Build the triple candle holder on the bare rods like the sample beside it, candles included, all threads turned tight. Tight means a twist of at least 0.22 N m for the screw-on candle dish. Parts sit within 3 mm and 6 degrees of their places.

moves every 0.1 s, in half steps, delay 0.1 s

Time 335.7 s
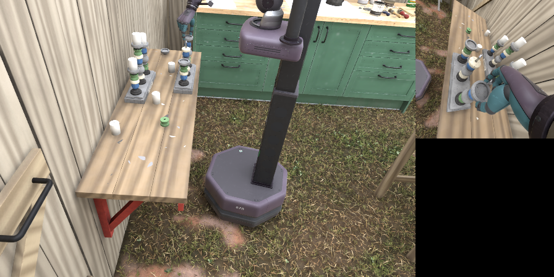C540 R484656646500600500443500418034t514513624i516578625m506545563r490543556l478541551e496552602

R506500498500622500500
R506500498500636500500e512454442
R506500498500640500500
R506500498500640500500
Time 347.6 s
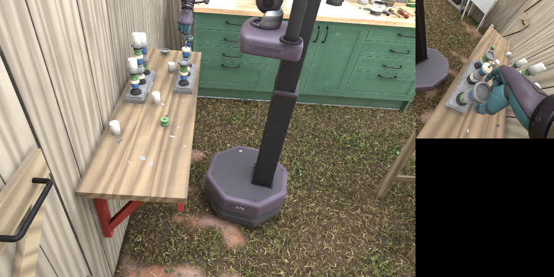C540 R485656645500600500503500400044t515507624i515587626m506543574r490541566l479539559e494556601

R502500499500432500500
Rt500504500i500496500
Rt500504500i500496500
Rt500499500i500495500
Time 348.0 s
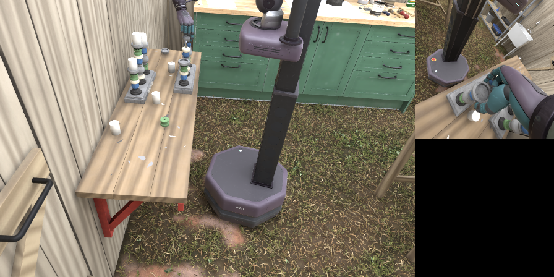C540 R485656645500600500550500413039t515510624i515583626m506543574r490541566l479539559e492559597

hold
Rt500499500i500499500
R502500499500500500500t501507500i501494500m500500499r500500499
R502500499500518500500t501514499i501488498m500500497r500500497l500500498
R502500499500558500500t501519498i502483497
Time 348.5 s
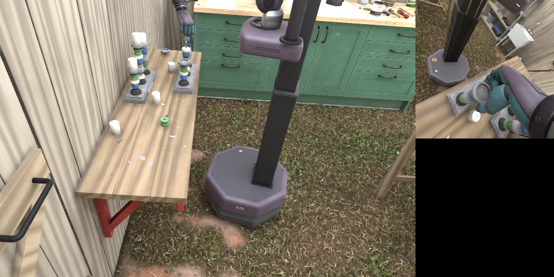C540 R485656645500600500549500413035t515511624i515579626m506543573r490541565l479539559e492559597

R503498501500598500500t501517498m500500497r500500497l501500497
R503498501500624500500t501519497i501483497m500500497r500500497
R503500501498636501500t502519498i501483497m500500497l501500498
R503500501498640501500t503518498m500500497r500500497l500500498
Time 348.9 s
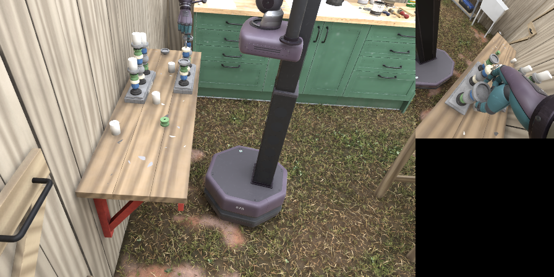C540 R485656645501600500486500401034t514512624i515578625m506544569r490541561l480539556e495555602

R503500501501642502500m500500497l500500498e518454491
R503500501501642502500
R503500501502642499500m500500497r500501497l500501498
R503500501500640500500
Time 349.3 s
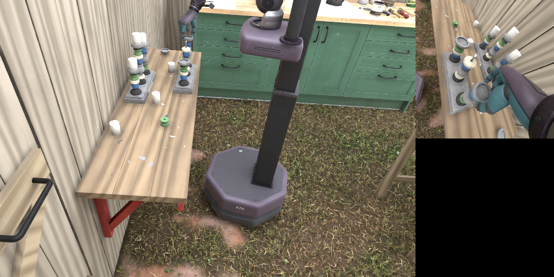C540 R484656645500600500417500444034t514512624i515578625m506544566r490541559l479540554e498547599

R504500500500640500500e510452430
R504500500500640500500m500501498r499501498l500501498
R506500500502642499500
R506500500502642499500e513468392
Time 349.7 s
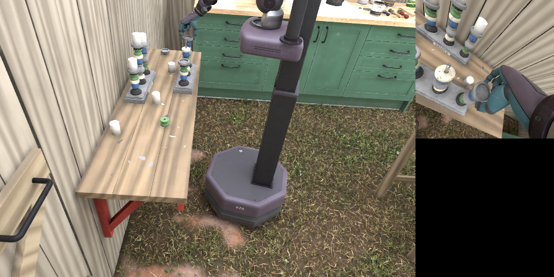C540 R484656645500600499401500513034t515512624i515578625m506544564r490542557l479541552e499541591

R506500500502642499500
R506500500502640499500
R506500500500640500500
R506500500500640500500
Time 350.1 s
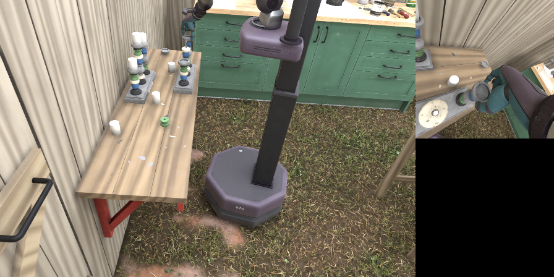C540 R484657646499600500452500588034t515512624i515578625m506545563r490542556l478541551e503535571

R506500498500642500500e500510460
R505500496499640498500
R505500496499640498500
R505500496499640498500
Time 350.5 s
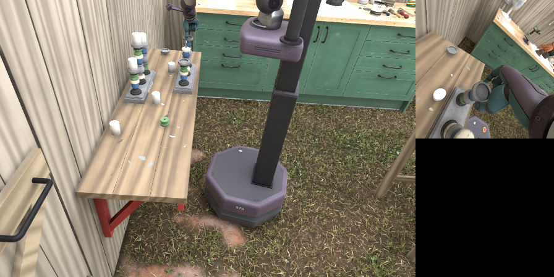C540 R485657646499600500533500594034t515512624i515578625m506545563r490542556l478541551e502537566

R503500497499640498500
R503500497497640499500
R503500497497638499500
R504500499497638499500
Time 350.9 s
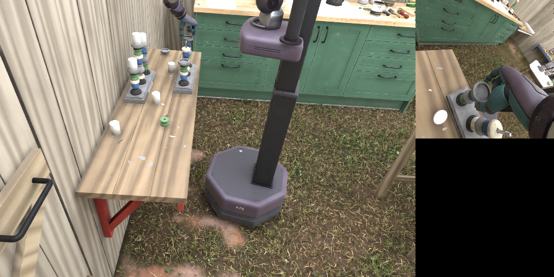C540 R485657646499600501588500547034t516512624i515578625m506545563r490542556l478541551e497545571

R504500499497636499500
R504500499498634501500
R504500499498610501500t500510499i501490499
R503498501498568501500t500501500i500499500
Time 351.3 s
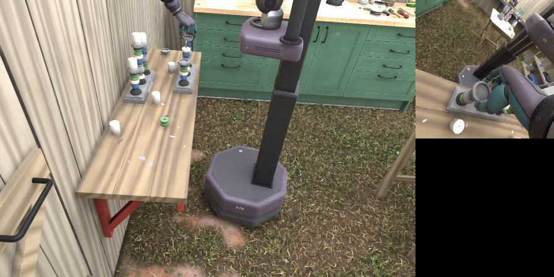C540 R485657645500600501595500469034t516512624i515578625m506545563r490542556l478541551e493553586

R504498500498510501500t500498500i500502500
R504498500498450501500t500496500i500504500
R504498499500404500500t500494500i500507500m500499502r500499502l500499501
R502498499500376500500i500507500m500499506r500499504l500499503
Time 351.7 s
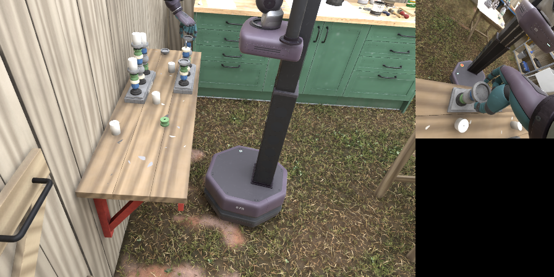C540 R485657645500600500594500467039t516509624i515581625m506545563r490542556l478541551e493554591

R501498502500364500500t500498500i500504500e517454410
R503498501500358500500t500501500m500500506r500499506l501499506
R501498504502358499500m500500506
R503498501502358499500r500500504l500500503
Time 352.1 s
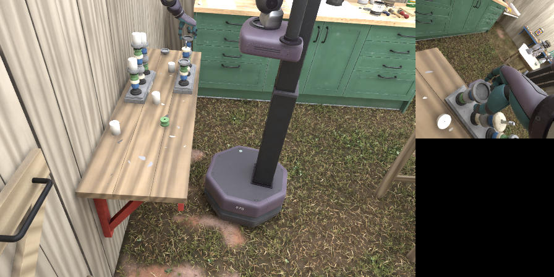C540 R485657645500600500585501553044t516506624i515587625m506543571r490540563l479539557e496545573

R501498502502358499500r500500502l500500502
R502496499500358500500r500500502
R500498500500358500500m500500501r500500502
R502498499500358500500l501500501
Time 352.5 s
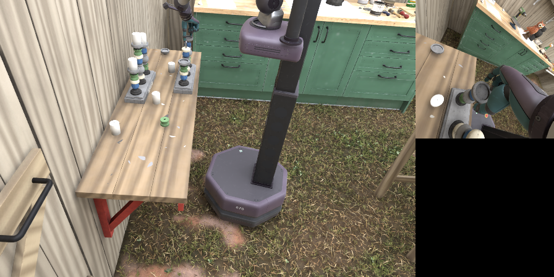C540 R485656646500600500528500596043t516507625i515587625m506543574r490540565l478539559e501538566

R501500497501358502500e504488522
R503498497501358502500
R502500495500358500500
R505500496500358500500e485518589
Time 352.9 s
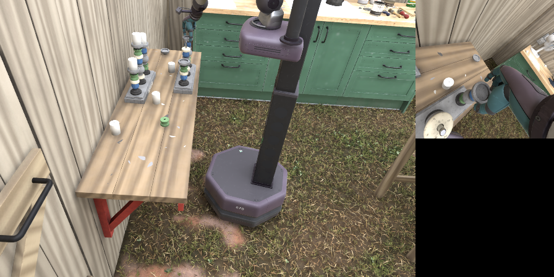C540 R484656646501600500448500585043t516507625i515587625m506543574r490540566l479539560e503535570

R506500498498358501500
R506498498498358501500e485532606
R506498498496358501500
R507498497498358501500
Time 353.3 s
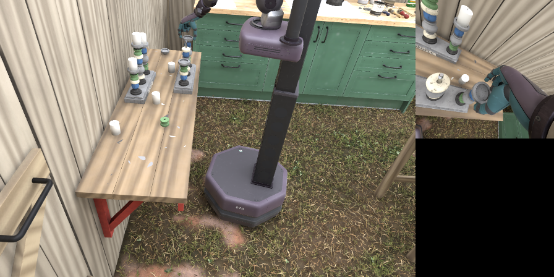C540 R484657645501600501400501508043t516507625i515587625m506543574r490540566l479539560e500539589

R507500497498358501500e486552576
R507498497498358501500e484556560
R508498499497358499500
R506498500497360499500
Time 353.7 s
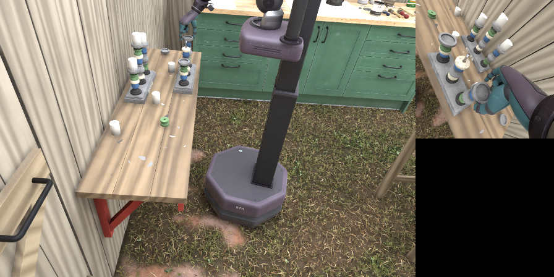C540 R484657645500600501421501439043t516507625i515587625m506543574r490540566l479539560e498546598

R506498500497360499500
R506500500497360499500
R504498500499362498500
R504498500499366498500
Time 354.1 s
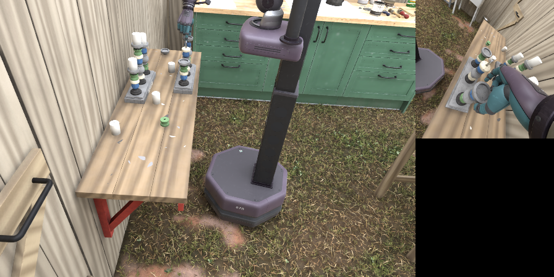C540 R485657645500600500503500400043t516507625i515587625m506543574r490540566l479539560e494556601

R502498499500390500500t500504500i500495500
R502500499500432500500
Ri500495500
Rt500504500i500495500
